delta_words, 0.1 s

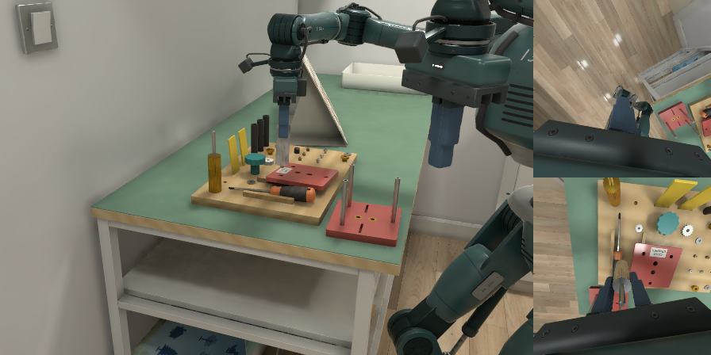R 40 333 1064, 0 100 1, 3 -1 100, 28. L 207 207 565, 0 100 0, -45 0 89, 0. Base. Camera 1310, 1 39 92, 100 -1 0

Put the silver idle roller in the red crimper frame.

R right 46 up 16 near 26 cw 4 close 10 L right 0 open 1 B500500500
